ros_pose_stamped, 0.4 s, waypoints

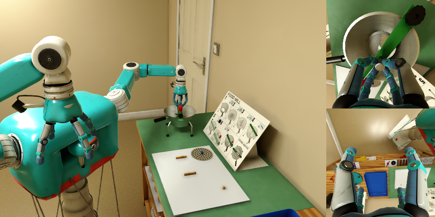R 411 -236 497, 0 0 -100, 0 100 0, 126, tips 0 -73 123, 72 0 123, 0 72 123, -72 0 123. L 135 717 180, 3 -5 -100, -39 92 -6, 14, tips 0 13 122, 15 0 122, 0 -14 122, -13 0 123. Base. Camera 892 -527 830, -53 74 -42, 82 58 0
right_pose: {position: {x: 0.4111, y: -0.2359, z: 0.4967}, orientation: {x: 0.000, y: -1.000, z: 0.000, w: 0.000}}
right_gripper: {position: 0.1261}
right_thumb: {thumb_x: 0.0000, thumb_y: -0.0726, thumb_z: 0.1232}
right_index: {index_x: 0.0724, index_y: 0.0000, index_z: 0.1233}
right_middle: {middle_x: 0.0000, middle_y: 0.0724, middle_z: 0.1233}
right_ring: {ring_x: -0.0724, ring_y: 0.0000, ring_z: 0.1233}
left_pose: {position: {x: 0.1354, y: 0.7175, z: 0.1802}, orientation: {x: -0.198, y: 0.980, z: -0.027, w: 0.009}}
left_gripper: {position: 0.0141}
left_thumb: {thumb_x: 0.0000, thumb_y: 0.0133, thumb_z: 0.1222}
left_index: {index_x: 0.0151, index_y: 0.0000, index_z: 0.1222}
left_middle: {middle_x: 0.0000, middle_y: -0.0142, middle_z: 0.1224}
left_ring: {ring_x: -0.0125, ring_y: 0.0000, ring_z: 0.1226}
base: {forward: 0.0000, left: 0.0000, turn_left: 0.000}

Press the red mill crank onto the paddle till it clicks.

right_pose: {position: {x: 0.4109, y: -0.2361, z: 0.4966}, orientation: {x: 0.000, y: -1.000, z: 0.000, w: 0.001}}
left_pose: {position: {x: 0.1349, y: 0.7175, z: 0.1771}, orientation: {x: -0.198, y: 0.980, z: -0.027, w: 0.010}}
left_gripper: {position: 0.0005}
left_thumb: {thumb_x: 0.0000, thumb_y: -0.0101, thumb_z: 0.1067}
left_index: {index_x: -0.0171, index_y: 0.0000, index_z: 0.0987}
left_middle: {middle_x: 0.0000, middle_y: 0.0200, middle_z: 0.0969}
left_ring: {ring_x: 0.0208, ring_y: 0.0000, ring_z: 0.0962}
